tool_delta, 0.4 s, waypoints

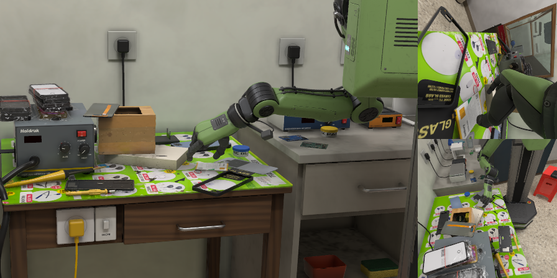R 3 492 1715, -23 79 56, -92 0 -38, 37, tips 15 11 124, 15 82 126, 7 43 74, -10 40 66. Camera 527, 1 25 97, 100 -3 0

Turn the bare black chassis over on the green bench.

R504492499504504506514t500487500i500513500m500500500r500500500
